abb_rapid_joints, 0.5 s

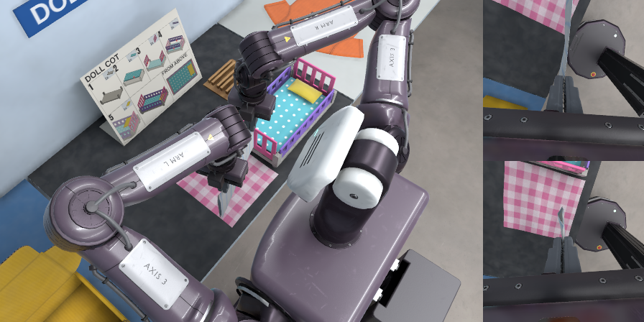R joints 138 55 -129 126 -77 22 -133, 389 -243 337, 0 0 -100, -95 -30 0, 2. L joints 121 5 -101 112 -70 25 126, 332 -56 339, 0 0 -100, -96 -29 0, 2. Torso joints 842. Base. Camera 33 269 1203, 31 -41 -86, -79 -61 0
T_ROB_R: MoveAbsJ [137.8,55.4,-129.2,126.4,-76.7,21.6,-133.0], vmax, fine, tool0;
T_ROB_R: g_MoveTo 2.1;
T_ROB_L: MoveAbsJ [121.3,4.8,-101.1,112.4,-69.6,25.5,126.4], vmax, fine, tool0;
T_ROB_L: g_MoveTo 1.8;
Set_torso [842.4];
Set_base [0.0,0.0,0.0];

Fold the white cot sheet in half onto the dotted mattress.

T_ROB_R: MoveAbsJ [137.8,55.7,-129.4,126.2,-76.8,21.5,-133.5], vmax, fine, tool0;
T_ROB_R: g_MoveTo 5.2;
T_ROB_L: MoveAbsJ [121.3,4.2,-101.2,111.8,-69.7,25.7,126.3], vmax, fine, tool0;
T_ROB_L: g_MoveTo 0.0;
Set_base [30.7,-68.8,-5.6];
